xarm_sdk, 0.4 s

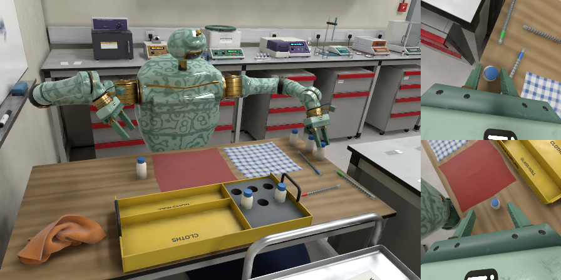R 396 -260 985, 19 54 -82, 94 -35 -1, 71. L 473 541 879, 56 10 -83, 18 -98 0, 40. Base. Camera 1433 -330 1462, -84 31 -44, 32 95 5
right.set_servo_cartesian([396.1, -260.3, 985.4, -179.5, -34.9, 69.4])
right.set_gripper_position(549)
left.set_servo_cartesian([473.1, 540.6, 878.9, 179.8, -34.4, 10.8])
left.set_gripper_position(307)
base.move(0.0, 0.0, 0.0)

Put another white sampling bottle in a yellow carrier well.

right.set_servo_cartesian([396.2, -260.4, 985.3, -179.5, -34.9, 69.4])
left.set_servo_cartesian([473.2, 540.2, 877.9, 179.8, -34.5, 10.8])
left.set_gripper_position(284)
